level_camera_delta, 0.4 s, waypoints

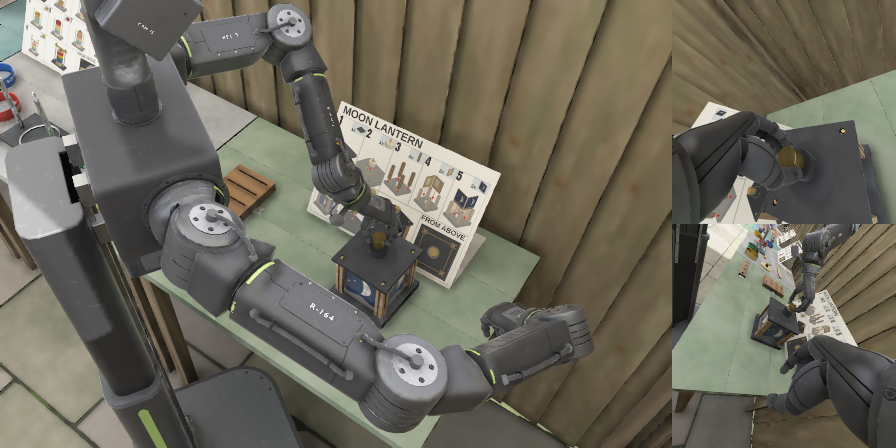R 284 965 548, 0 100 0, -44 0 90, 18, tips 12 17 105, 13 61 105, 5 36 62, -8 33 55, -18 33 50. L 99 1025 830, 0 100 0, -100 0 3, 23, tips 14 -20 105, 20 -56 105, 5 -57 105, -8 -35 47, -18 -35 43. Base. Camera 2020, 1 76 65, 100 -1 0

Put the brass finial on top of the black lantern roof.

R500500500500500500499t500500500i500500500m500500500l500500500 L500502500500605500485t501487497i499506499m500506498r500499500l500500500 B500500500
